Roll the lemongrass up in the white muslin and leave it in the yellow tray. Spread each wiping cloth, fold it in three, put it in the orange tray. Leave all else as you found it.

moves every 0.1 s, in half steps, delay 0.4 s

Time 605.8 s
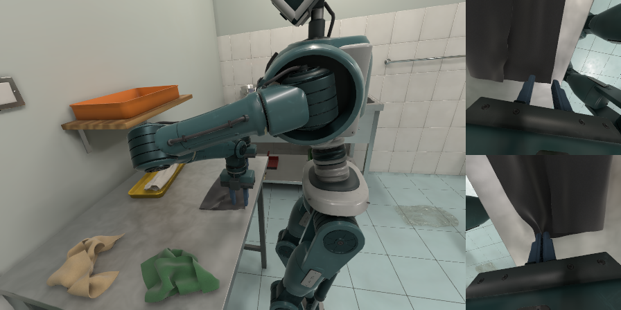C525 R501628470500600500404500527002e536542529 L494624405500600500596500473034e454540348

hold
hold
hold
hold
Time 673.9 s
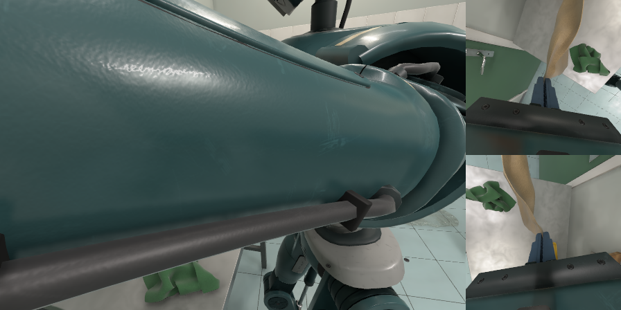C525 R423538383459590486409459501002e475505458 L422537327460591514591541499002e471494249

hold
hold
hold
hold
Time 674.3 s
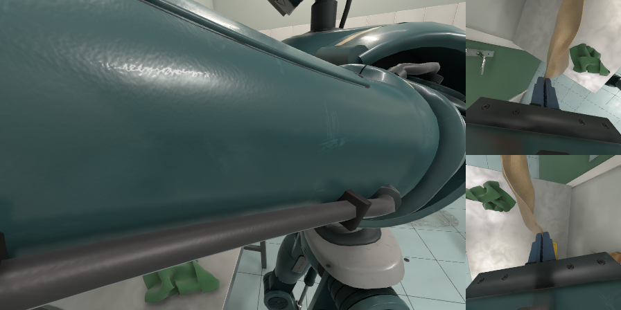C525 R423538383459590486409459501002e475505458 L422537327460591514591541499002e471494249

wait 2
B500499500
B500497499
B499494497
B498489495
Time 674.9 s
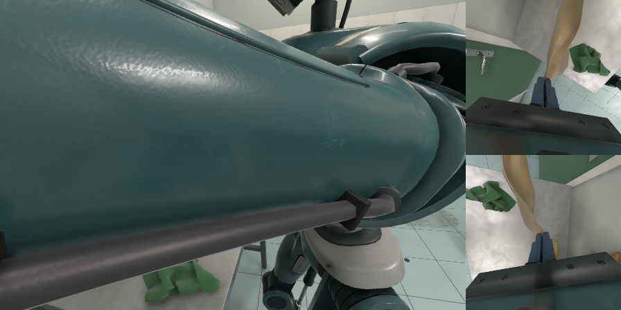C525 R423538383459590486409459501002e475505458 L422537327460591514591541499002e471494249

B498485494
B498482492
B497479490
B497475489
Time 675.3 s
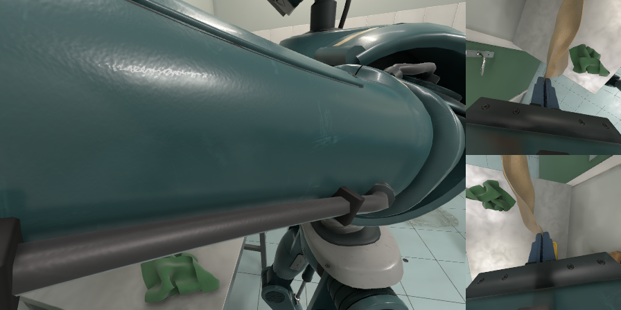C525 R423538385459590487409459501002e476505461 L422537329460591514591541499002e471494252

B496472488
B496469487
B495467486
B495465485
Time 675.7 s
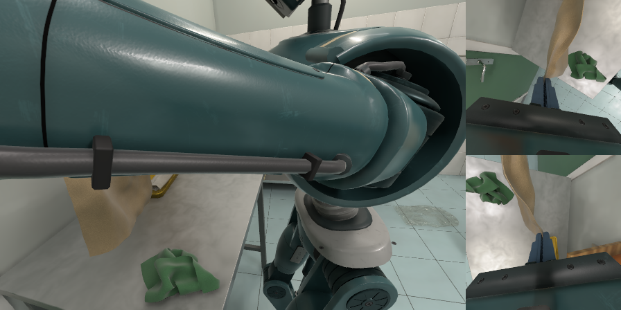C525 R425538397459590488409459504002e481505472 L423538340460591515591541496002e470494263

B495464484
B495463483
B495461483
B495461483
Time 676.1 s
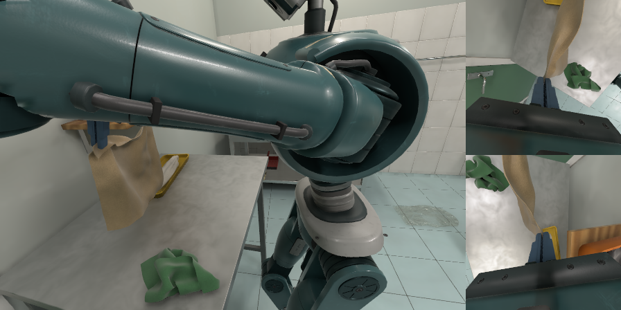C525 R430538415458590489409459507002e488505488 L425537359461591517591541493002e468494280

B494461483
B494461483
B495462483
B495463484
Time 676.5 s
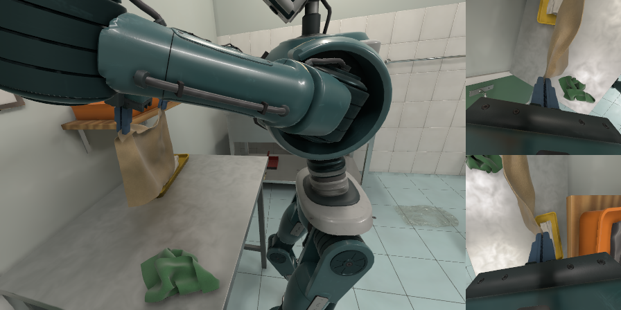C525 R435538437458590491410459512002e498505507 L428537381462591519591541488002e467494300

B495465485
B495467486
B496469486
B496471487
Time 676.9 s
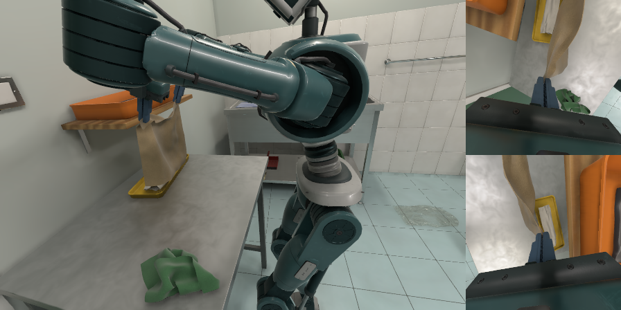C525 R443538459457590494410459516002e508505526 L432537403463590521590541484002e468494321

B497475489
B497478490
B498481492
B498485493
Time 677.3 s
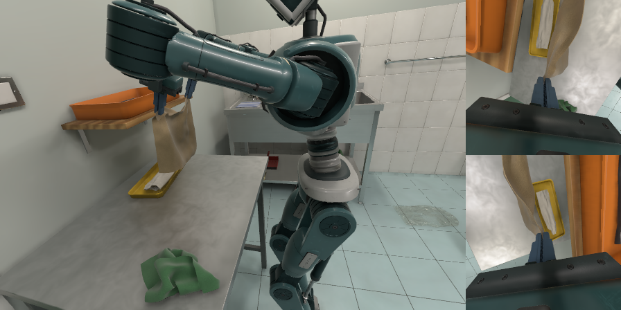C525 R450538477457590495411459520002e518505541 L437537422464590522589541480002e469494337

B498489495
B499492497
hold
hold
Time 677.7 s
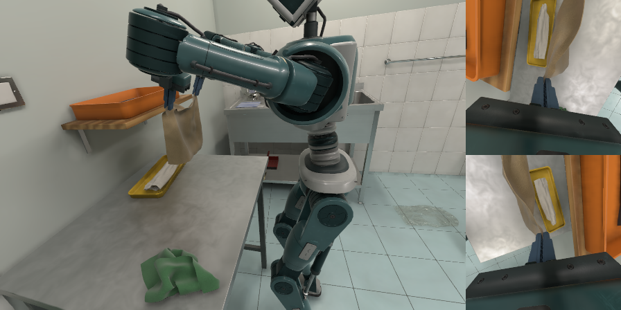C525 R455538489457590497412459523002e524505549 L440537434464590523589541477002e469494347

hold
hold
hold
hold
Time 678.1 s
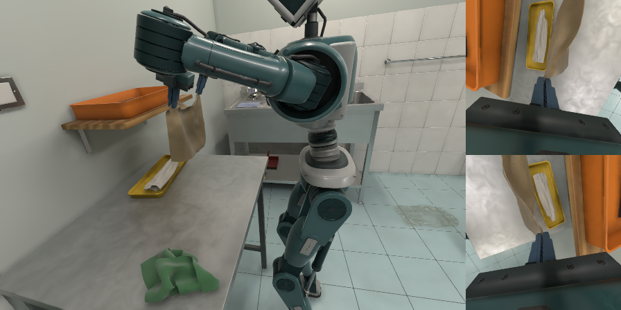C525 R456538492457590497412459523002e525505552 L442537438465590524588541477002e470494350

hold
hold
hold
R494512502 L494512500
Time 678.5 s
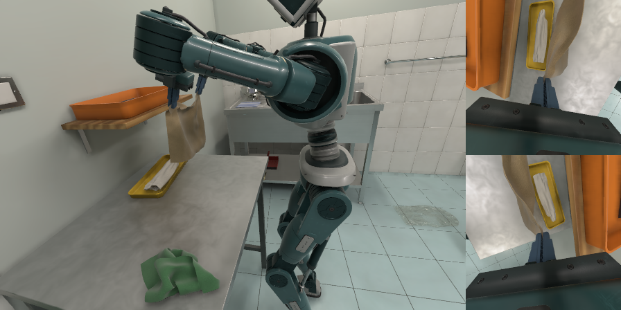C525 R456538492457590497412459523002e525505551 L441537437465590524588541477002e470494350

R488526502499502498500 L485526499499502498500
R482538504499502496500 L478536499499502496500
R480542503498502494500 L476538498499502496500
R477546506 L474544498499502496500
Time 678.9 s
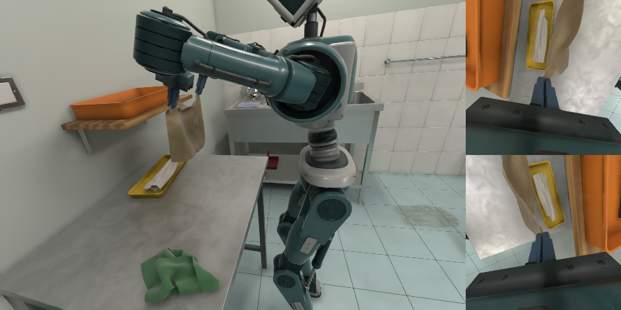C525 R456538492457590497412459523002e525505551 L441538437465590524588541477002e470495350

R475548507501502496500 L472548499499502496500
R470554506500502494500 L469552502497500497500
R470560506500502494500 L468560500496498495500
R488564502501502491500 L486566496496498493500e491520511
